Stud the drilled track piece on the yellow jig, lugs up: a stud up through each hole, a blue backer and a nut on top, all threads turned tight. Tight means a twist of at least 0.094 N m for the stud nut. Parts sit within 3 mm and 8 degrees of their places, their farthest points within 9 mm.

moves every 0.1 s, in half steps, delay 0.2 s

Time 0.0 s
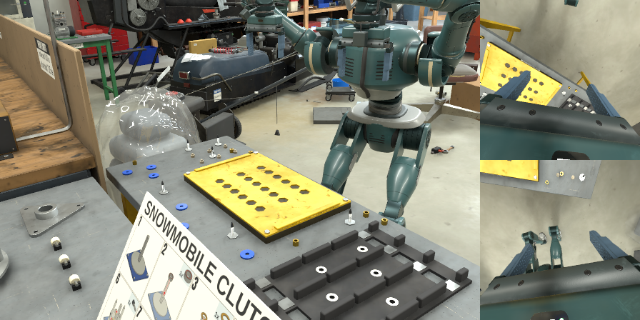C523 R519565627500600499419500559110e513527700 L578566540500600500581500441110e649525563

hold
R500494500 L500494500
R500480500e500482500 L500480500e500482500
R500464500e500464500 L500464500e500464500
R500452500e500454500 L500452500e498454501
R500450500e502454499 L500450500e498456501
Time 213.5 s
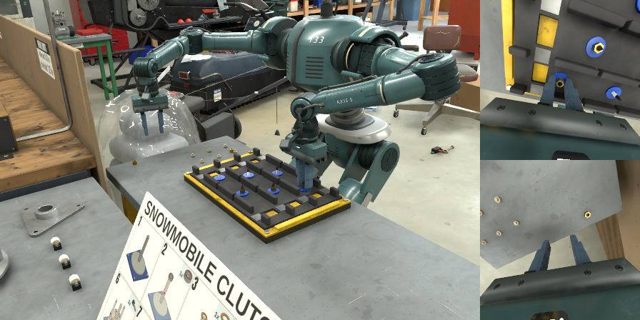C523 R423618595500600499405500469039e454556664 L536631513499600499434500575019e600554480

L500500500500386500500
L500500500502386499500
L500500500502386499500e500498500
L500500500500386500500
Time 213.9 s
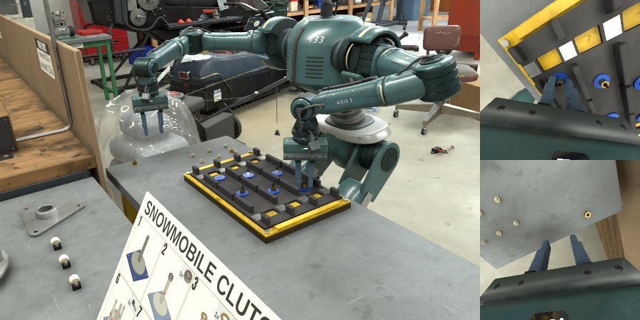C523 R423618595500600499405500469039e454556664 L536631512499600499401499512019e600554480

L500498500500384500500
L500500500502384499500
L500500500502386499500e498502501
L500500500499386498500
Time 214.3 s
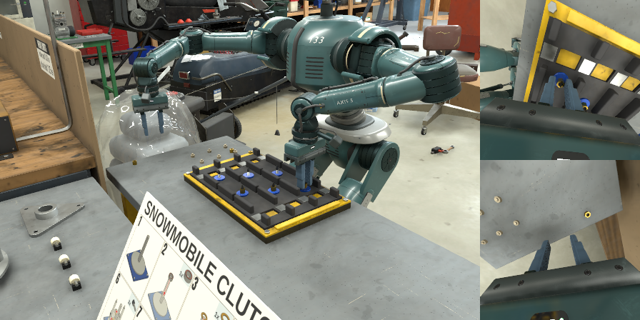C523 R423619595500600499405500469039e454556664 L536631512499600500432499427019e601555480

L500500500500386500500
L500500500500384500500e500502500
L500500500502384499500
L500500500500384500500
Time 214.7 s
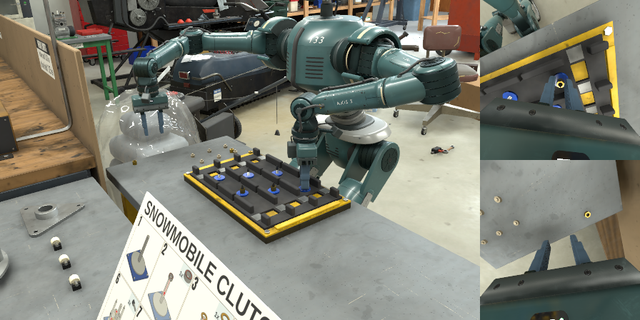C523 R423618595500600499405500469039e454556664 L536631512499600499508499400019e601556480

L500502500500386500500
L500500500500386500500e500498500
L499500498500386500500
L500500500500388500500
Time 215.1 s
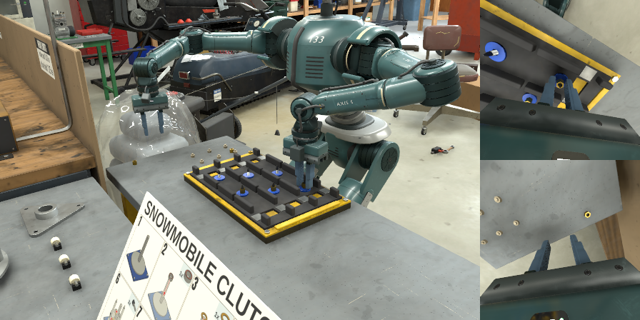C523 R423619595500600499405500469039e454556664 L536631512499600499580500440019e601557480

L500500500502396499500
L500500500502412499487
L500500500500446500500
L500500500500478500500e500494500
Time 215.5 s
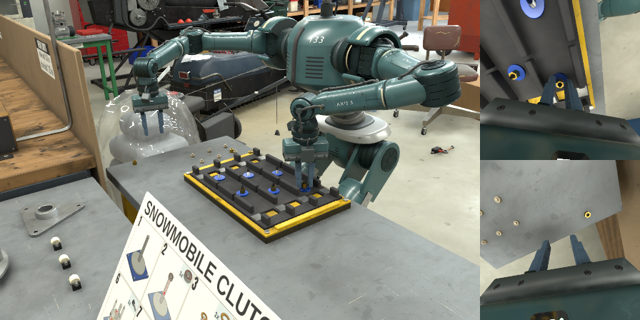C523 R423618595500600499405500469039e454556664 L536631512500600500599500513019e601557480

hold
L500500500500500500500
hold
hold
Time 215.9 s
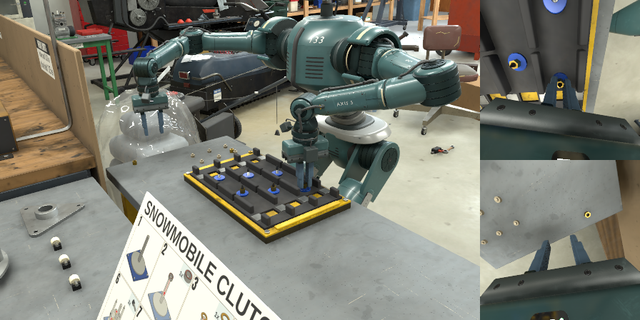C523 R423619595500600499405500469039e454556664 L536631512500600500596500529012e601557480

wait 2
L500500500500536500500
L500500500500574500500
L500500500500598500500
L500500500500608500500e502496499
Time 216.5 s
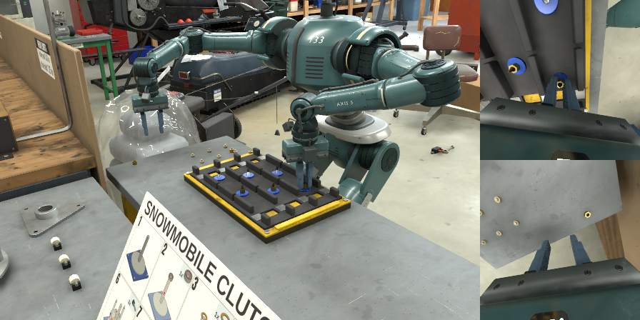C523 R423618595500600499405500469039e454556664 L536631512500600500599500512012e601557480

L500500500500614500500
L500500500500616500500e496492500
L500500500500616500500
L500500500501614502500
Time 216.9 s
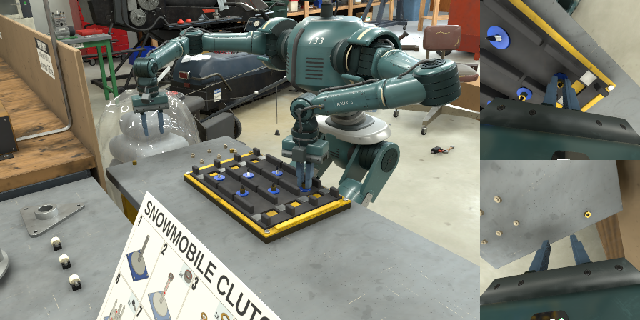C523 R423619595500600499405500469039e454556664 L536631512500600500579500439012e601557480

L500500500501614502500
L500500500498616501500e500496500
L501500502498616501500
L500500500500614500500e496490500
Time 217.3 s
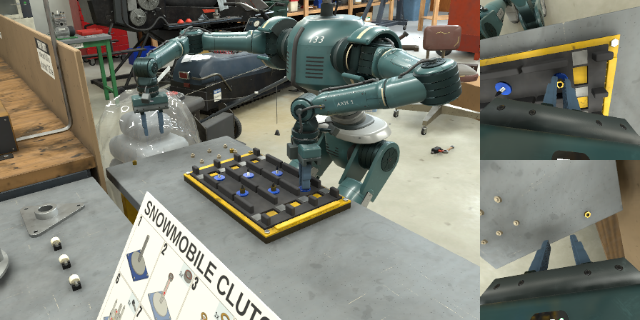C523 R423619595500600499405500469039e454556664 L536631512499600500508500400012e601556480

L500500500500614500500
L501500502500616500500
L501500502500616500500
L501500502500614500500
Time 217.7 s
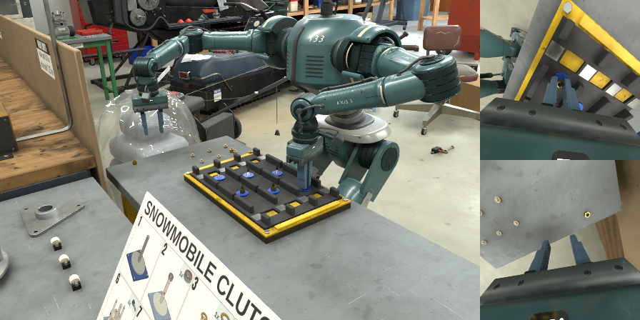C523 R423618595500600499405500469039e454555664 L536632512499600499431499428012e600555480

L501500502500614500500e500496500
L501500502500614500500
L501500502500614500500e500494500
L501500502500616500500
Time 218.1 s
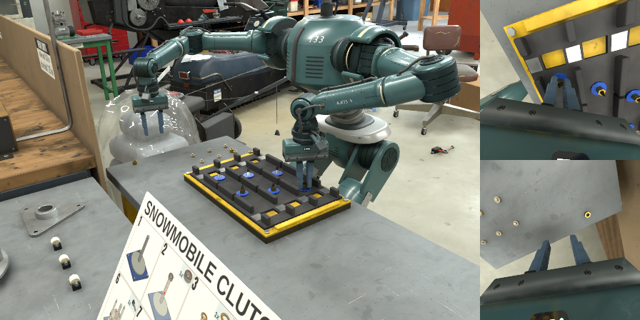C523 R423619595500600499405500469039e454556664 L536632512499600499400499502012e600555480

L501500502500616500500
L501500502502614499500e500496500
L501500502502614499500
L501500502500612500500e500492500
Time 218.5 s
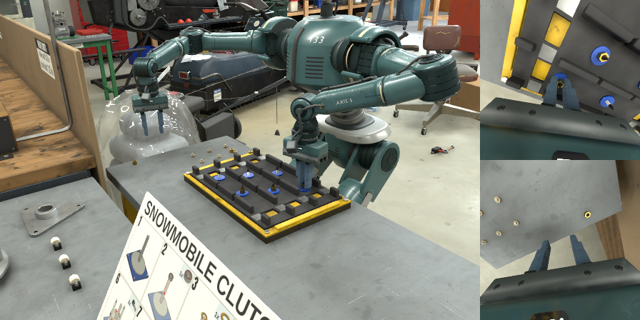C523 R423618595500600499405500469039e454556664 L536632512499600499435500576012e600554480

L501500502500606500500
L501500502500590500510
L501500502500554500507
L500500500500512500500
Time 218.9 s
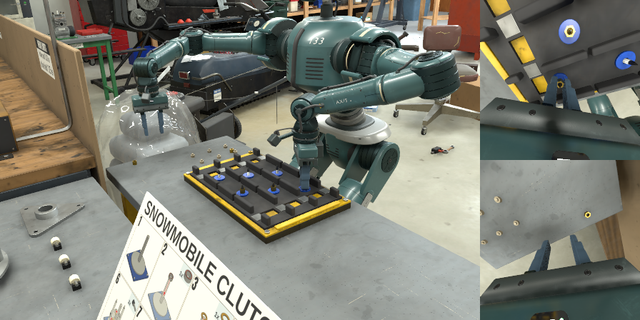C523 R423619595500600499405500469039e454556664 L536632512499600499507501600013e600553480

L499500498502466499500
L499500498502430499500e502500499
L500500500500404500500
L500500500500392500500
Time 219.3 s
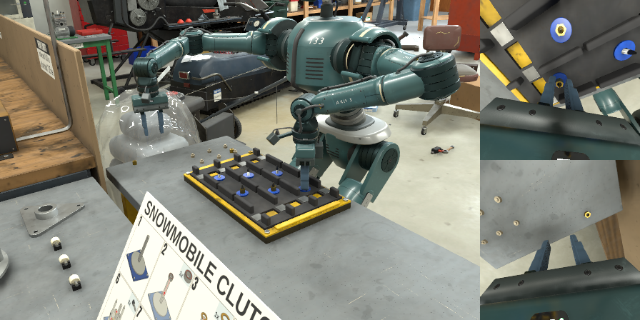C523 R423618595500600499405500469039e454556664 L536632512500600500505500600019e600553480

L500500500500388500500e498500501
L499498498500386500500
L500500500500386500500
L500502500501384497500
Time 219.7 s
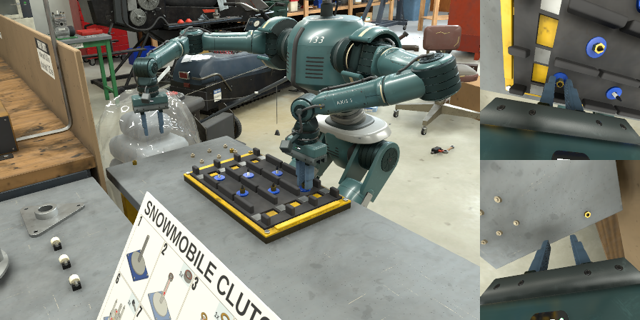C523 R423618595500600499405500469039e454556664 L536632512499600500434500575019e600554480

L500500500502384499500e498500501
L500500500500384500500
L500498500500386500500
L500500500499386498500
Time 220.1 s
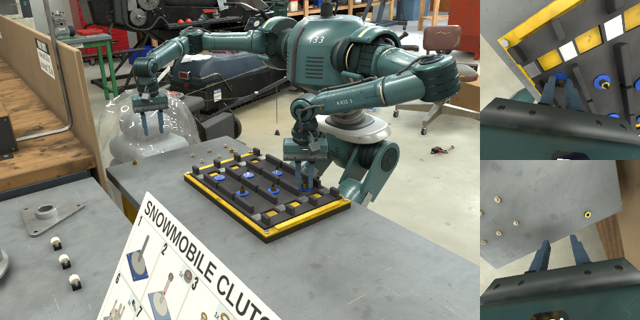C523 R423619595500600499405500469039e454556664 L536632512499600500400499501019e600554480

L500500500499386498500e497500499
L500500500500386500500
L500500500501384502500
L500500500502384499500e500500500
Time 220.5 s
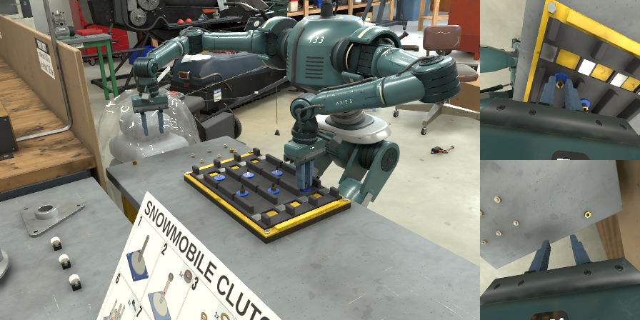C523 R423619595500600499405500469039e454556664 L536632512500600499432499427019e600555480

L500500500502386499500
L500500500500386500500
L500502500500384500500
L500500500500384500500e498502501
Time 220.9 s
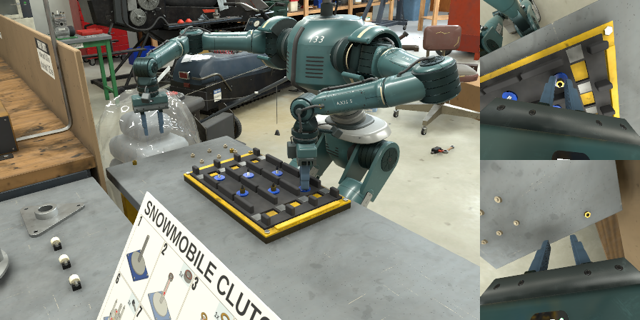C523 R423618595500600499405500469039e454556664 L536631512500600500498500400019e600555480

L500500500500386500500
L500500500500386500500
L500500500502384499500
L500500500502386499500e498498501
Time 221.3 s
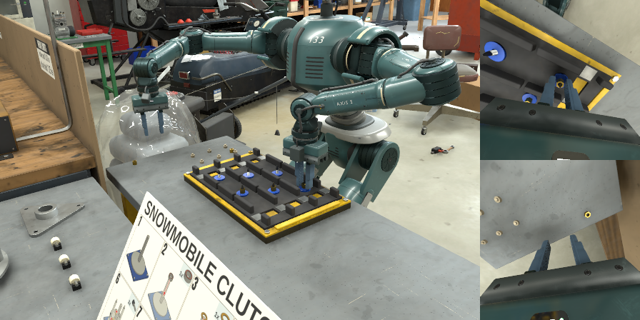C523 R423619595500600499405500469039e454556664 L536632512499600499579500439019e601556480

L500500500500398500500
L500500500500414500487
L502500499500446500500
L500500500500478500500
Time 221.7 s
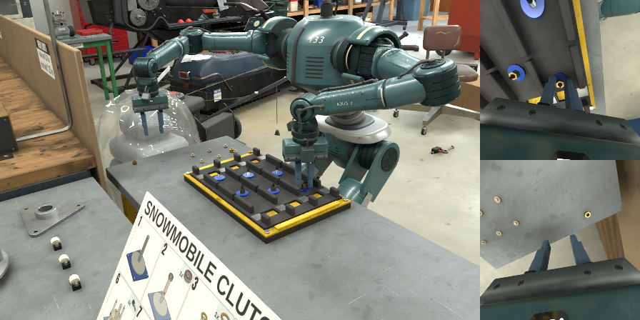C523 R423618595500600499405500469039e454556664 L536632512500600499599501512019e601557480

hold
L500500500500500500500
hold
hold
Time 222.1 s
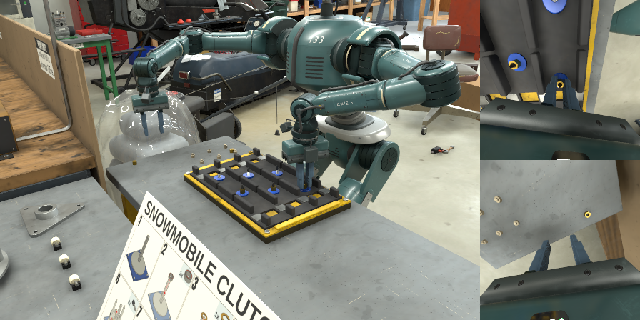C523 R423618595500600499405500469039e454556664 L536632512500600499596501529012e601557480

L500500500500536500500
L500500500500574500500
L500500500500598500500e500496500
L500500500500608500500
